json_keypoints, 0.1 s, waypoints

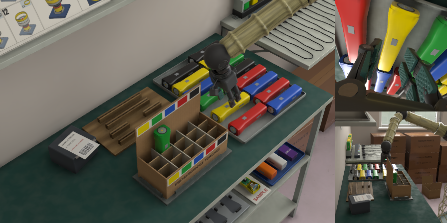R 749 -387 884, -19 -28 -94, 84 -55 -1, 44. Base. Camera 600 983 2108, 19 -70 -69, -97 -26 -1
{"arm": {"points": [771.2, -354.0, 997.2, 721.7, -369.9, 884.4, 775.5, -405.0, 884.0]}, "base": [0.0, 0.0, 0.000]}

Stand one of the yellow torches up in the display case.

{"arm": {"points": [771.4, -354.2, 958.8, 721.7, -370.1, 846.0, 775.5, -405.2, 845.5]}}
